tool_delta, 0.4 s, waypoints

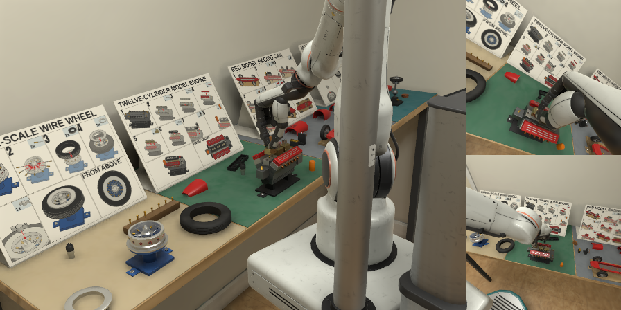R 85 486 1272, -6 100 5, -70 -7 71, 0, tips 22 55 176, 23 77 178, 9 64 89, -15 61 79, -31 59 72. Base. Camera 641, -2 38 92, 100 5 0

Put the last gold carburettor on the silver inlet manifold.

R500499508500500498501t501507498i501494498m500500501r500500501l500499501 B500500500
